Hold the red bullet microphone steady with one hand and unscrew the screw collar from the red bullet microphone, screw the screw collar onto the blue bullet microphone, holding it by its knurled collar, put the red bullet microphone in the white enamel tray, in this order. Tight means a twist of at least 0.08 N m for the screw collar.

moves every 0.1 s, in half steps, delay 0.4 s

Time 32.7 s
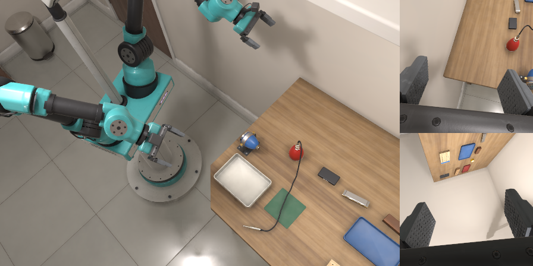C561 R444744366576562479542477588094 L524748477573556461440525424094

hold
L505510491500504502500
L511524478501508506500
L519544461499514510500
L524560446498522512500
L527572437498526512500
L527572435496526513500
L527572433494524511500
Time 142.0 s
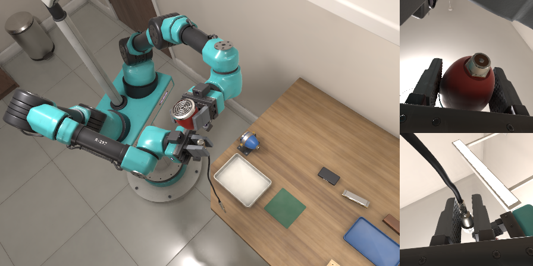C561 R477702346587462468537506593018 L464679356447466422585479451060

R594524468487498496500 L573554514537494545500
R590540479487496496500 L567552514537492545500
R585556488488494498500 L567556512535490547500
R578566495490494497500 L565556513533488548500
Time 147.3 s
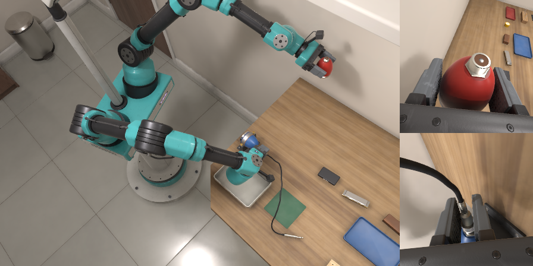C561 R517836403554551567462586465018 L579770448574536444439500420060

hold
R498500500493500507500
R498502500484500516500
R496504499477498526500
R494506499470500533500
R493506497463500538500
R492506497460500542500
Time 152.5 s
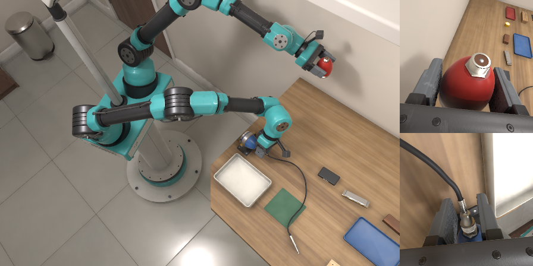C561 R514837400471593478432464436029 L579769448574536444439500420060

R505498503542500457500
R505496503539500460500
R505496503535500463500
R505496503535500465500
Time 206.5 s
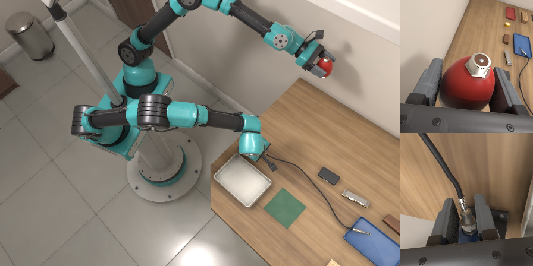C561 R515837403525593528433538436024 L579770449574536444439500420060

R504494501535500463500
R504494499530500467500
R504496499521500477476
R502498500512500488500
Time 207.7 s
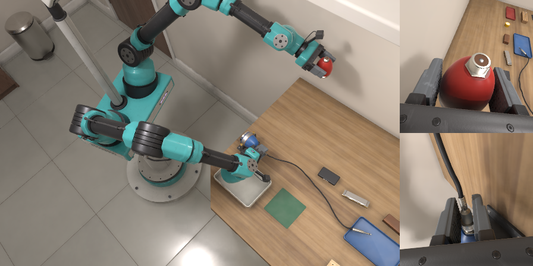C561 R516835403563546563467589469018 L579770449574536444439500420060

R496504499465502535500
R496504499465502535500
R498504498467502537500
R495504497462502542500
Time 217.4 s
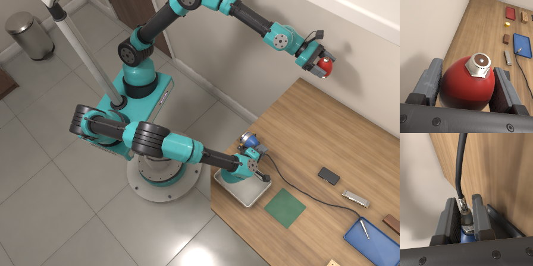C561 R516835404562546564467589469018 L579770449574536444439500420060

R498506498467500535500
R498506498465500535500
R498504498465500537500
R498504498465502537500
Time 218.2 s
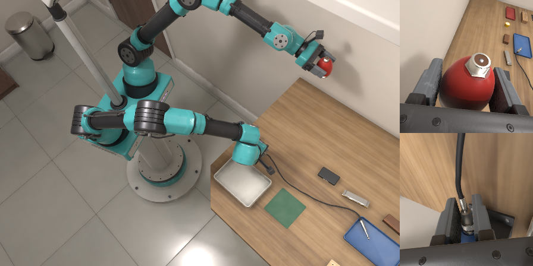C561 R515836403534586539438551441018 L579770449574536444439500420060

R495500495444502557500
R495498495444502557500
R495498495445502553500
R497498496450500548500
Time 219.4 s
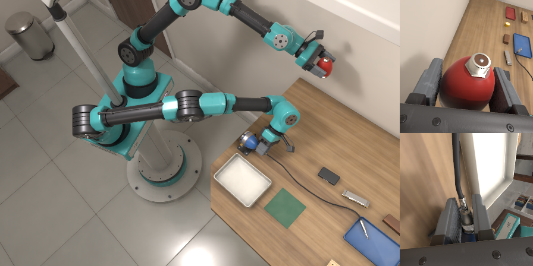C561 R512836400444568452451427453018 L579770449574536444439500420060

R500500500498502500506
hold
hold
R500500502503500495500
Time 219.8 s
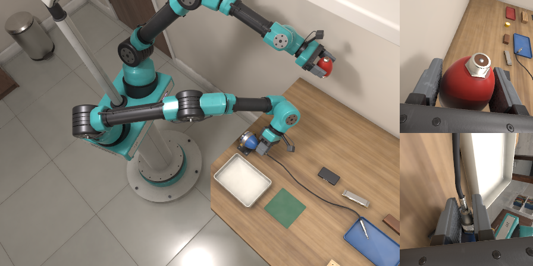C561 R512836400444567452452426453018 L579770449574536444439500420060

R502502502517500481500
R502504502535498465500
R504504501547500451500
R505502505556500441500
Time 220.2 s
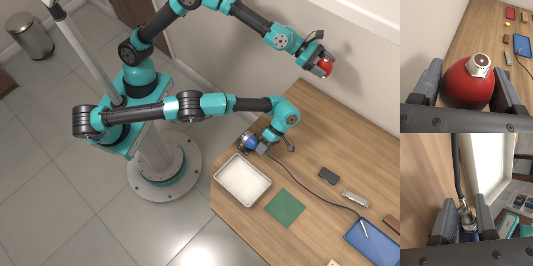C561 R512836400443567452451426454024 L579770449574536444439500420060

R505500505560500439500
R505500505560500439500
R507500505556500441500
R507496503553500446500
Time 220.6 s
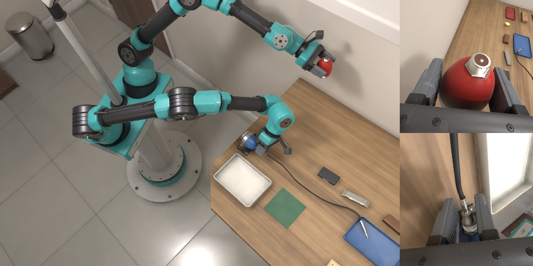C561 R513837401462587469437451440024 L579770449574536444439500420060

R505496503549500450500
R505498503544500455500
R505498503539500460500
R505498503535500465500
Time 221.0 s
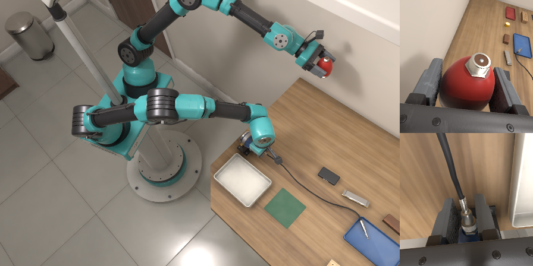C561 R514837402505599510428510431024 L579770449574536444439500420060

R504496501535500465500
R502496502537498462500
R502494502537498462500
R504494499532500467500
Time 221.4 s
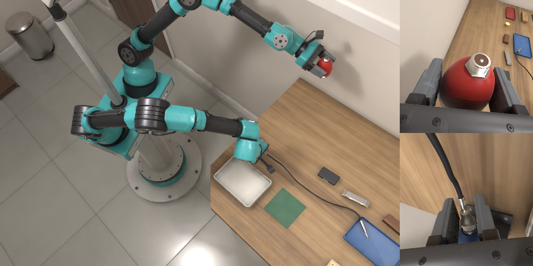C561 R515837403537584539439554442024 L579770449574536444439500420060

R504496499523500476500
R502498500514498486500
hold
R502500498502500498500
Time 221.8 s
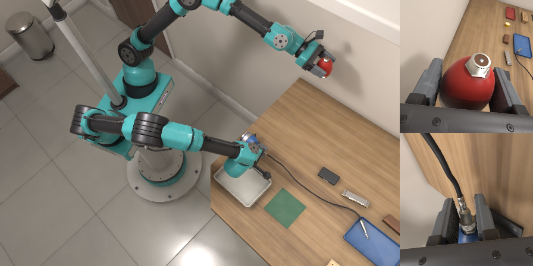C561 R515836404556559558457581459024 L579770449574536444439500420060

hold
hold
hold
R500500500500500500476
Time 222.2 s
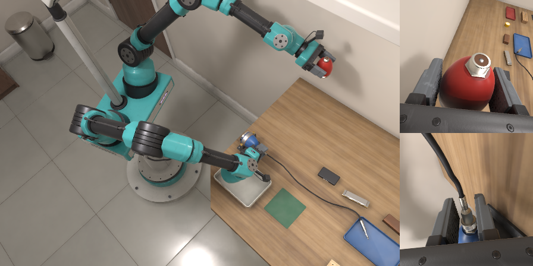C561 R516835404562546564467589469024 L579770449574536444439500420060

R498500502
hold
hold
R498500502498498502500
R498502502488498514500
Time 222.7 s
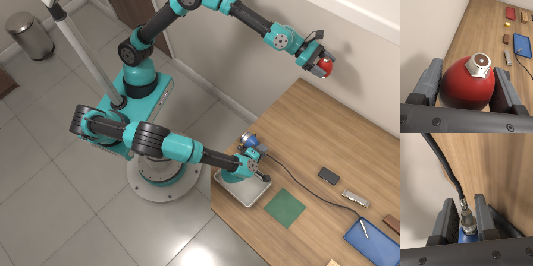C561 R516835403562545564467589469021 L579770449574536444439500420060

R496504501474500528500
R496506501467500535500
R496506501467500537500
R496506501467500535500
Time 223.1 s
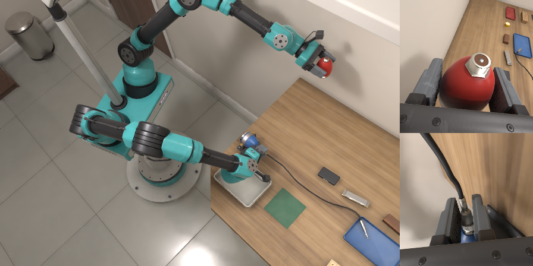C561 R516835403562546563467589468018 L579770449574536444439500420060

R496506501465502535500
R496506501465502537500
R496504499465502537500
R494504499460502542500
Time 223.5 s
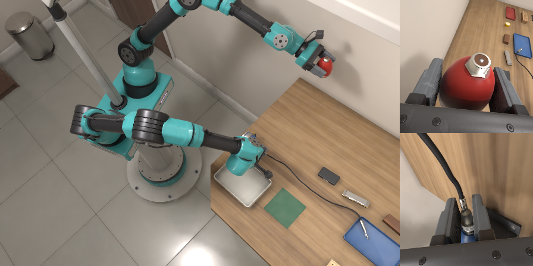C561 R516836403548572551448570450018 L579770449574536444439500420060

R493504497451502552500
R493504497446500556500
R493502497444500557500
R493500497444502557500
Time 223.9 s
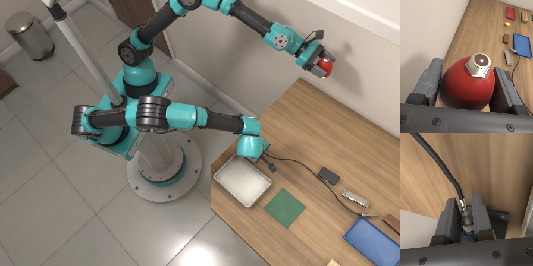C561 R515836403528591532435542437018 L579770448574536444439500420060

R493500497443502555500
R493498497449502550500
R496498499456502543500
R496498499468500531500
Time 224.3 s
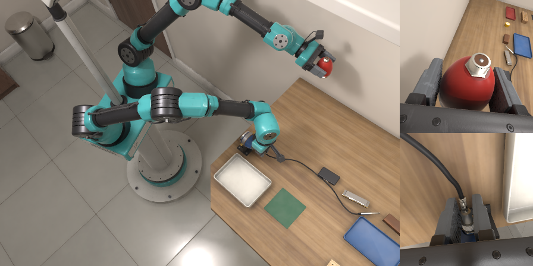C561 R514837401485598491429483431018 L579770449574536444439500420060

R496500501479500519510
R498500500489502510506
hold
R500502500510500488500
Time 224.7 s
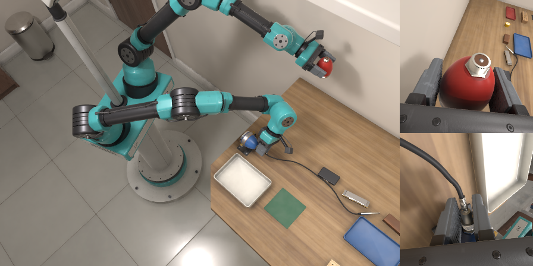C561 R513836400451576458445436447018 L579770449574536444439500420060

R502504502528498472500
R504502501542500455500
R505504505552500444500
R505502505560500439500
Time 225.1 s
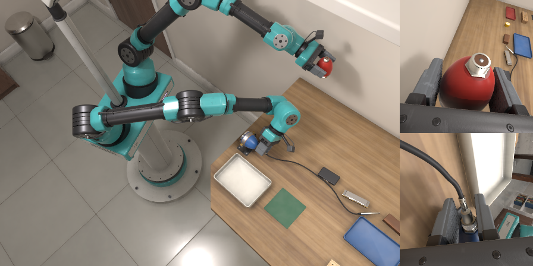C561 R512836400443567452451426454024 L579770449574536444439500420060

R505500505562500438500
R507498505560500439500
R507496505552502444500
R505498505549500450500
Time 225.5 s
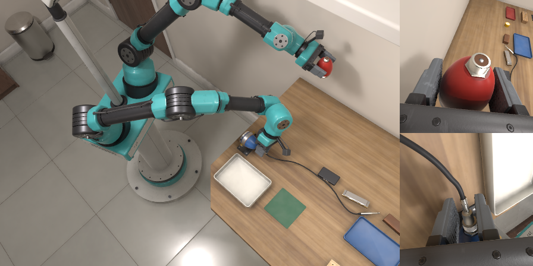C561 R513837401463588469436452440024 L579770449574536444439500420060

R505498505546500455500
R504498501540500458500
R502496502537500462500
R502496502535500465500
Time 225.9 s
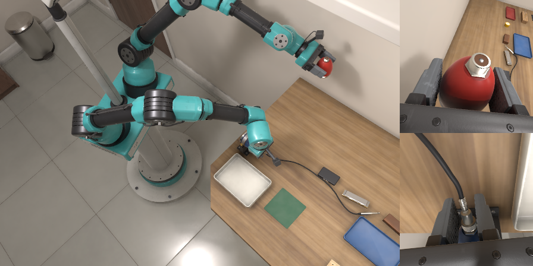C561 R514837402506599511428512431024 L579770449574536444439500420060

R505496503535500463500
R504496501537498462500
R504494499535498465500
R504494499526500472500
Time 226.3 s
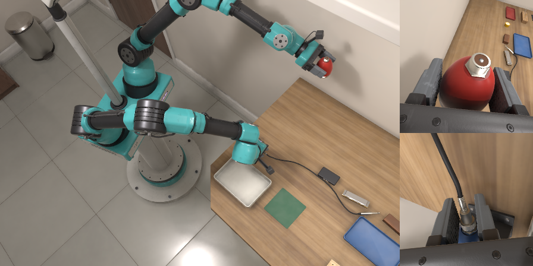C561 R515837403537584540439555442024 L579770449574536444439500420060

R504496501517500481476
R502498502509498491500
hold
hold
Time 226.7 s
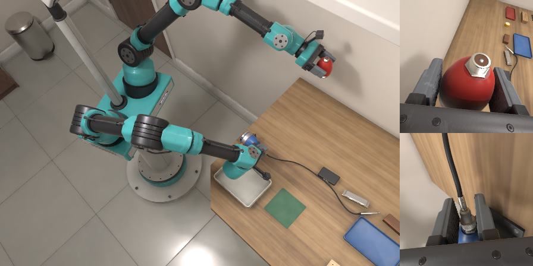C561 R515835404558555560459583462024 L579770449574536444439500420060

R500500500498500502500
R500502500486500516500
R498504498474498528500
R498506498468500533500
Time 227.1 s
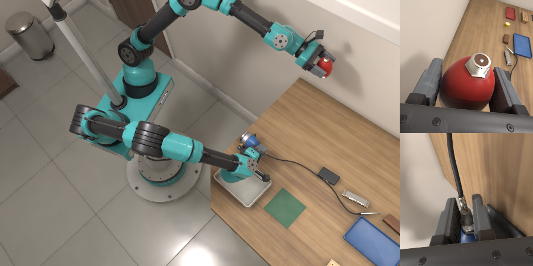C561 R516835404562546563467589468018 L579770449574536444439500420060

R498506498465500535500
R498506498465500537500
R498504498465502537500
R497504496465502535500
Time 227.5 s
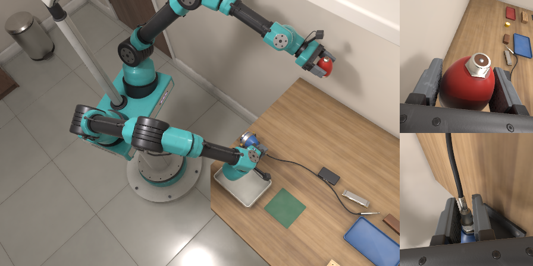C561 R515836404556558559458581460018 L579770449574536444439500420060

R497504496465502535500
R497504496458502543500
R495502495451502552500
R495502495445502554500
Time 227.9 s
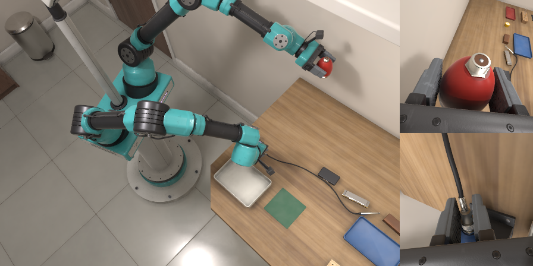C561 R515836403539582543441558443018 L579770449574536444439500420060

R495500495443502555500
R495498495443502555500
R497498494445502554500
R497498494451502550500
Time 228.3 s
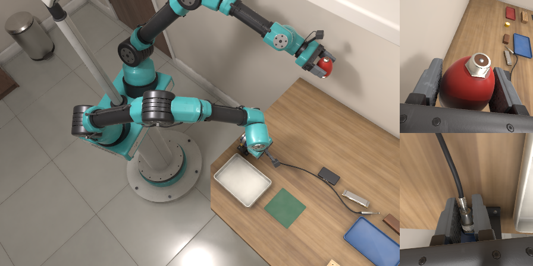C561 R514837402505599511428511431018 L579770449574536444439500420060

R497496496456500543500
R500498498468500529500
R500498498480500517500
R500500500491500507500
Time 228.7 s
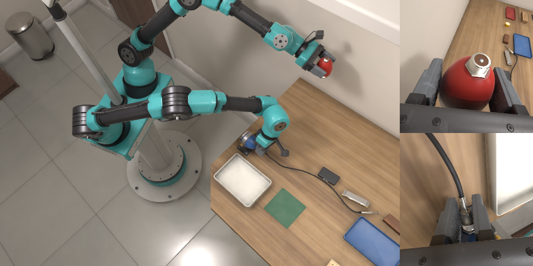C561 R513837401464589471436454438018 L579770449574536444439500420060

R500500500
hold
hold
R500500500498502500510
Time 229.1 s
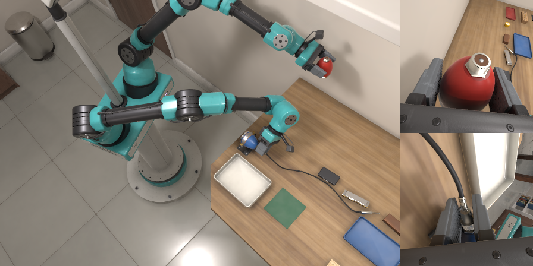C561 R512836401445568452451427453018 L579770449574536444439500420060

R500500500498502500506
R500500500500500500500
hold
R502502500507500493500
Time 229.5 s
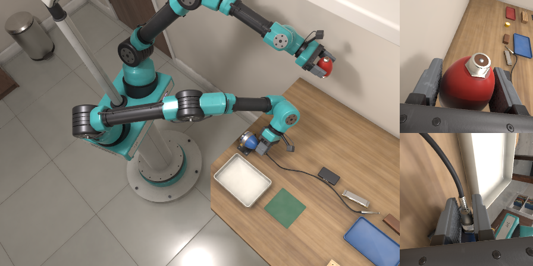C561 R512836401444567452452426453018 L579770449574536444439500420060

R502504502521500479500
R502502502537500462500
R505502503549500448500
R505502505556500441500
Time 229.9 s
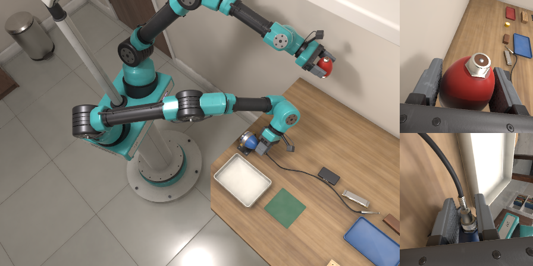C561 R512836401444567452451426454024 L579770449574536444439500420060

R505502505560500439500
R507500505559500437500
R507498505556500441500
R505498505553500448500
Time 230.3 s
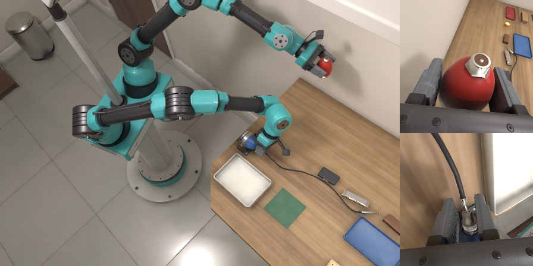C561 R513837401469592475434461437024 L579770449574536444439500420060

R505498503548500453500
R504496501542500455500
R505496503539500460500
R503498504537500464500
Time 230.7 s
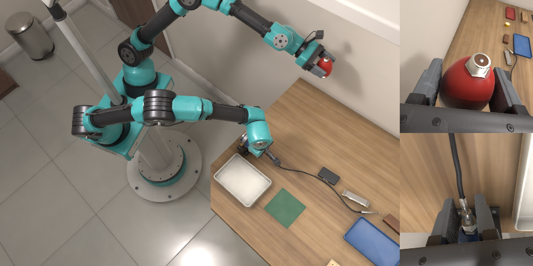C561 R514837403507599512428513431024 L579769449574536444439500420060

R502496502535500465500
R502496502535500463500
R504496501535498463500
R504496499530498469500
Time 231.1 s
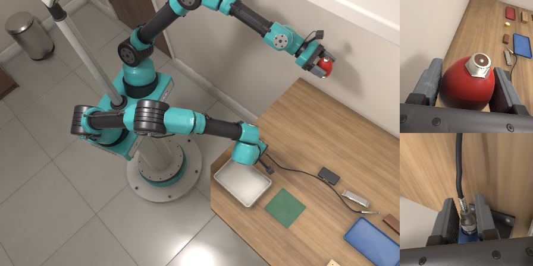C561 R515836403540581543441559445024 L579770449574536444439500420060

R504496497523500478500
R502496500512500486500
hold
hold
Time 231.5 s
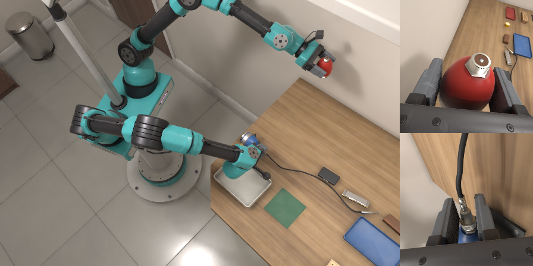C561 R515836404558555560460583462024 L579770449574536444439500420060

hold
hold
R500500500502500500493
hold
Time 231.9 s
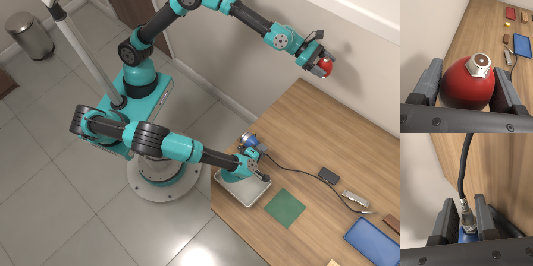C561 R516835404563546563467589468024 L579770449574536444439500420060

R500500500500500500493
hold
R500500500497500505493
R500504500485498518500
R498506500472500530500
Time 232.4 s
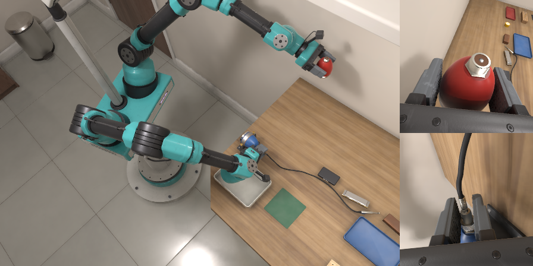C561 R516835404563545564467589469019 L579770449574536444439500420060

R498506498467500535500
R498506498467500535500
R498506498465502535500
R498506498465502535500
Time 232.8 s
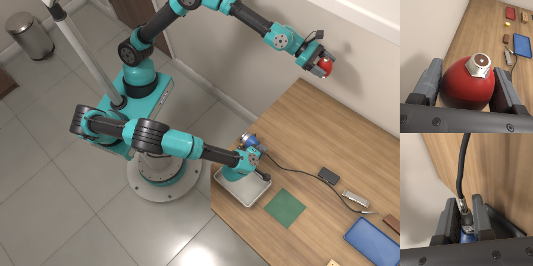C561 R516835404557556560460583462019 L579770449574536444439500420060

R498506498465502537500
R498506498463502538500
R497504496456500545500
R495504495449500552500
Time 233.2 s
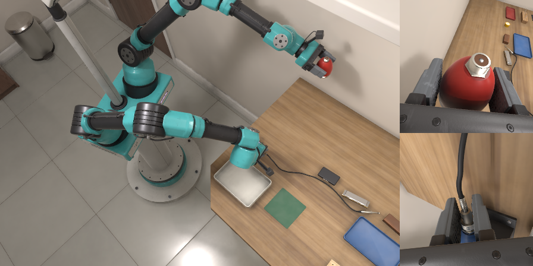C561 R515836403542579545443561445019 L579770449574536444439500420060

R495504495445502554500
R495502495445502554500
R495502495444502557500
R495500495445502554500
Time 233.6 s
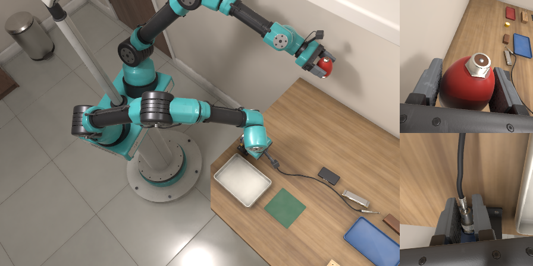C561 R514836402514597519430523433018 L579770449574536444439500420060

R495500497450502548500
R497500496458500543500
R498500498470500529500
R498500498480500517500
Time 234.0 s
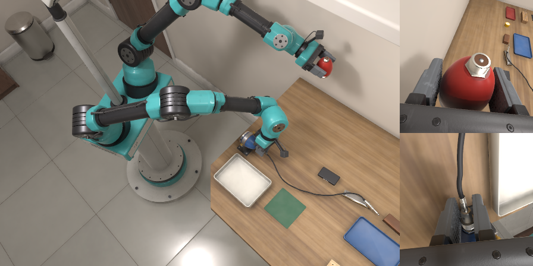C561 R513836401472594479433466435019 L579770449574536444439500420060

hold
hold
hold
hold
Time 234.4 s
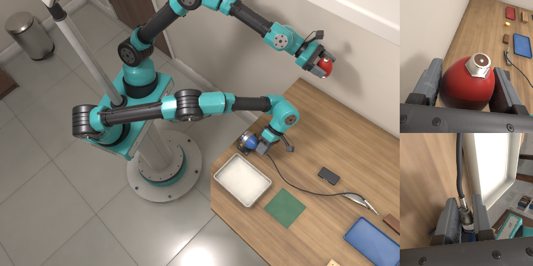C561 R513836401445569453450428452018 L579770449574536444439500420060

R498502500500500500510
R498502500500500500506
hold
hold
hold
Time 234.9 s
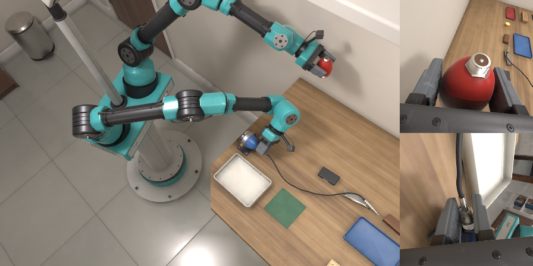C561 R512836401444567452451426454018 L579770449574536444439500420060

hold
R502502500516500484500
R504504501533500465500
R504502501545502451500
R505504505556500443500
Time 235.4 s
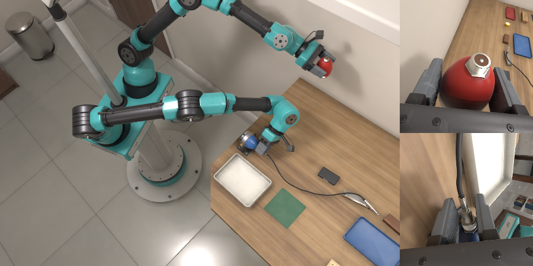C561 R512836401444567452451426454024 L579770449574536444439500420060

R505500505560500439500
R505500505561500436500
R507498507556500441500
R507496505553500446500
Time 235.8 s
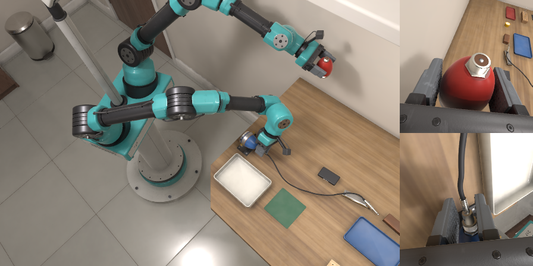C561 R513837401466590472435456438024 L579770449574536444439500420060

R505496503549500450500
R504496501544500455500
R505498503539500460500
R502498502537500462500
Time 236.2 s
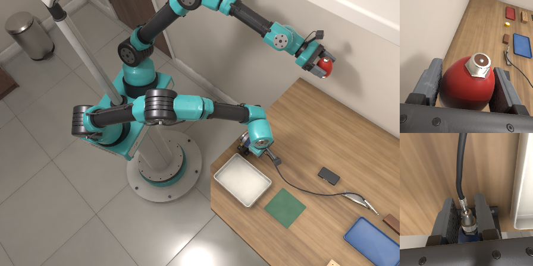C561 R514837403509599513429516432024 L579770449574536444439500420060

R502496502535500465500
R504494501535500465500
R504494501537498462500
R504494499531498465500
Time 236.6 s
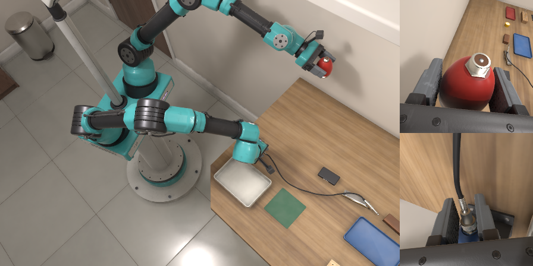C561 R515837403539582542440557443024 L579770449574536444439500420060

R504496499525500474500
R502498500516500486493
hold
hold
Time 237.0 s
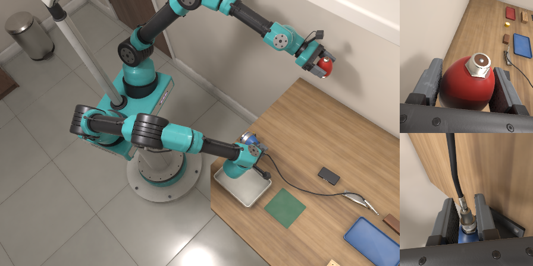C561 R515836404557557559459582461024 L579770449574536444439500420060

R502500500500500498493
hold
R502500500500500500493
R500500500495498507500
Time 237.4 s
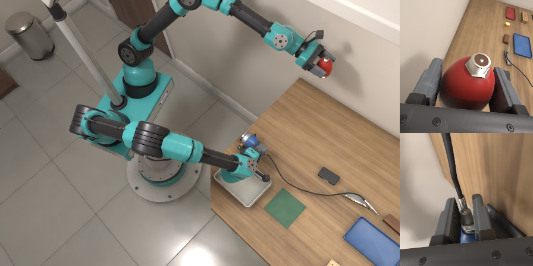C561 R516835404562546563466589469019 L579770449574536444439500420060

R498504500481498521500
R498506500470500531500
R498506498467500535500
R498506498467500535500
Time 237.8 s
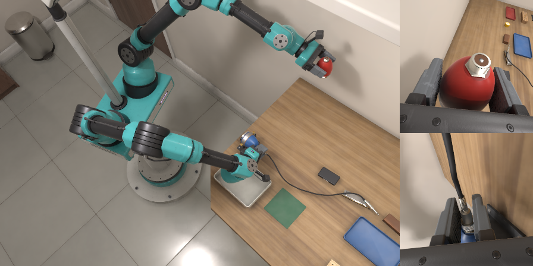C561 R516835404562546563466589468018 L579770449574536444439500420060

R498506498465502535500
R498506498465502535500
R498504498465502537500
R498504498463502540500
